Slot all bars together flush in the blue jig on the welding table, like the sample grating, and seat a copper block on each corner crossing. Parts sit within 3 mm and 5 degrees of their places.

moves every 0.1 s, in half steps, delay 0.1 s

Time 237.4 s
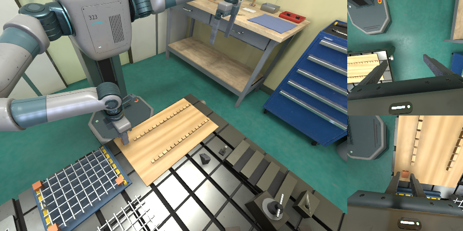C550 R451657342500600500566500425036e370584316 L566594465500600500573500568128e555552545

R499512503499500498500
R499518503
R498520501
hold
hold
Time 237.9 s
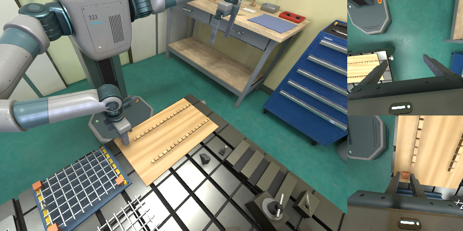C550 R451660342500600500566500425036e370586316 L566594465500600500573500568128e555552545

hold
R498500501500500500464
hold
hold
hold
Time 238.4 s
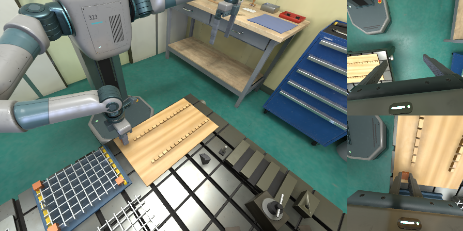C550 R451660342500600500566500425023e370586316 L566594465500600500573500568128e555552545

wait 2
R498490501
R498478501
R497460499
R494444496
R476438486
R458440475
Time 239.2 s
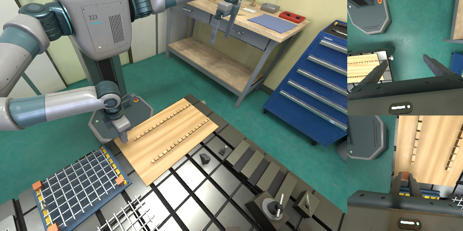C550 R450653342500600500566500425023e369583315 L566594465500600500573500568128e555552545

R431456459
R410474446e399474506
R401490441
R407500443503500501500
R428510458
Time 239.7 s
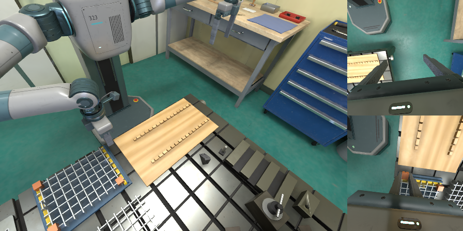C550 R435648332500600500566500425023e351578317 L566594465500600500573500568128e555552545

R450518472
R473518484
R486514493498500501500
hold
hold
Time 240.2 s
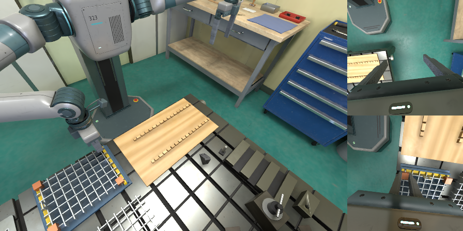C550 R429651328500600501566501425023e345579318 L566594465500600500573500568128e555552545

R498500501
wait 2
R498502501
R498506501
R498510501
R498512501
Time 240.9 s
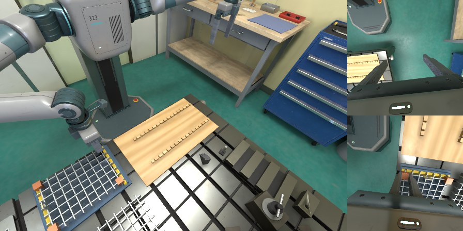C550 R429652328500600501566501425023e344580318 L566594465500600500573500568128e555552545

R499514503
R499514503500500500513
R498510501
R498506501
hold
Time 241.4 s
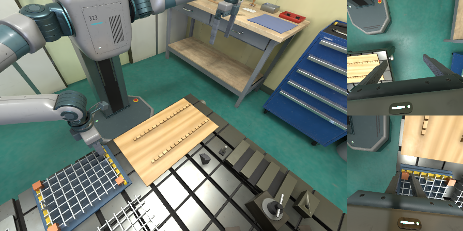C550 R429655329500600501566501425036e345581318 L566594465500600500573500568128e555552545

hold
hold
R498488501
R498474501
R500452500
R500430500499500498540
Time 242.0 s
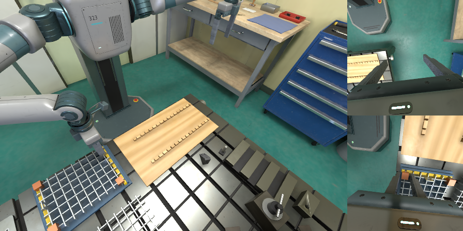C550 R429654329500600501566501425036e345581318 L566594465500600500573500568128e555552545

R498402501499500498540
R498380501500500500540e503448497
R499372503500500500540
R499380503500500500531
R499406503
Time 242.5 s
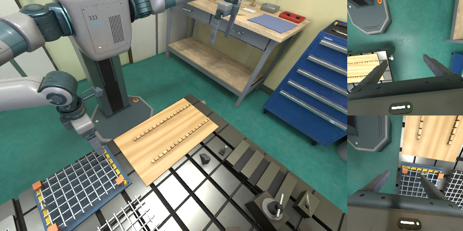C550 R429633328501600500566500425127e344571318 L566594465500600500573500568128e555552545

R498432501
R498460501
hold
hold
hold
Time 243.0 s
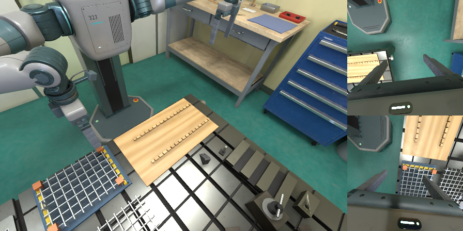C550 R429623329501600500566500425128e345568318 L566594465500600500573500568128e555552545

hold
hold
hold
hold
hold
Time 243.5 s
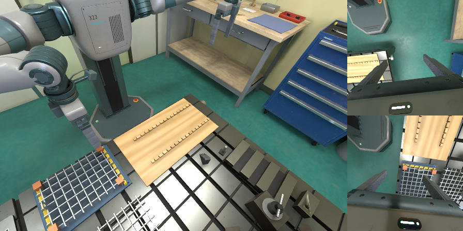C550 R429623329500600500566500425128e345568318 L566594465500600500573500568128e555552545

hold
hold
hold
hold
hold
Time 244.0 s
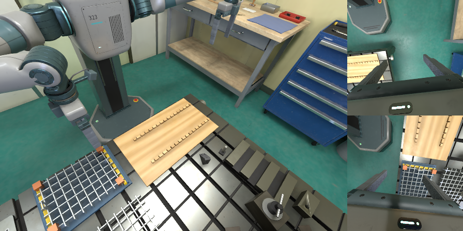C550 R429623329500600500566500425128e345568318 L566594465500600500573500568128e555552545

done
